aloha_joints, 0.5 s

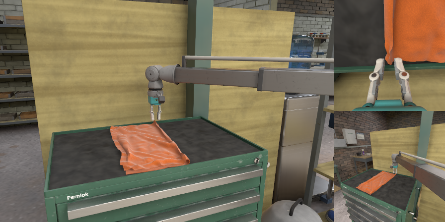R joints -31 294 297 0 -90 44, 969 551 999, 0 0 -100, 22 98 0, 16. Torso joints 695. Camera 56 1113 1306, 80 -55 -25, -56 -83 0
[-0.540, 0.294, 0.297, -0.002, -1.567, 0.763, 0.23, 0.695]

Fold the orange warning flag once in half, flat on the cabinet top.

[-0.594, 0.285, 0.288, -0.001, -1.568, 0.825, 0.38, 0.695]
